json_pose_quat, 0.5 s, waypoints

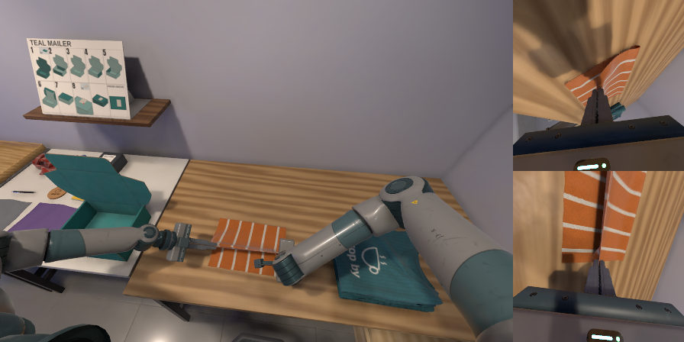R 477 -43 867, 51 1 -86, 86 0 51, 2. L 468 238 866, 28 -71 -65, 91 0 41, 2. Base. Head 8 45. Camera 136 13 1660, 70 10 -71, 14 -99 0
{"right": {"position": [0.477, -0.043, 0.867], "rotation": [0.186, 0.683, 0.681, 0.190], "gripper": 0.002}, "left": {"position": [0.468, 0.238, 0.866], "rotation": [0.400, 0.697, 0.581, -0.131], "gripper": 0.002}, "base": [0.000, 0.000, 0.000], "head": [0.140, 0.785]}

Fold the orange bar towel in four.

{"right": {"position": [0.436, -0.045, 0.836], "rotation": [0.217, 0.674, 0.672, 0.219], "gripper": 0.000}, "left": {"position": [0.428, 0.241, 0.841], "rotation": [0.412, 0.705, 0.569, -0.096], "gripper": 0.000}}
